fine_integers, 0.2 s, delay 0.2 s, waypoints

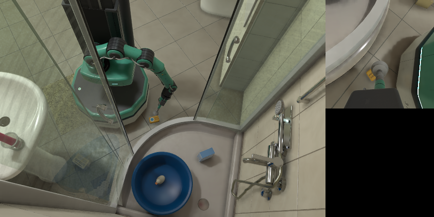R 169 360 174, 38 -32 -87, -19 -94 27, 40. Camera 851 455 1834, -40 -3 -92, -12 99 2
16887,35957,17446,27644,-1942,5998,4000

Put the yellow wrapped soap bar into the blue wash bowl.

16860,35967,12740,27643,-1932,6003,4000
